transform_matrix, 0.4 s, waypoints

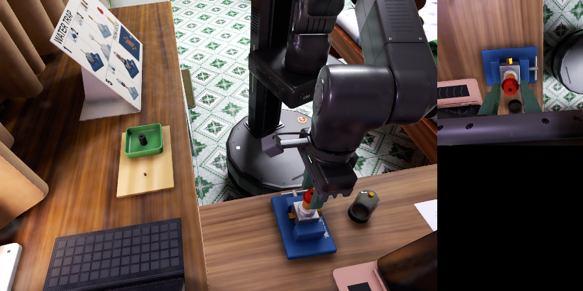R 553 -402 882, 0 0 -100, -95 33 0, 31. Camera 730 -655 1335, -61 26 -75, 45 89 -6
matrix: -0.327 -0.945 0.000 0.553 -0.945 0.327 -0.001 -0.402 0.000 -0.001 -1.000 0.882; gripper: 0.031

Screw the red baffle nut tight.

matrix: -0.330 -0.944 0.000 0.553 -0.944 0.330 0.000 -0.402 0.000 0.000 -1.000 0.883; gripper: 0.000
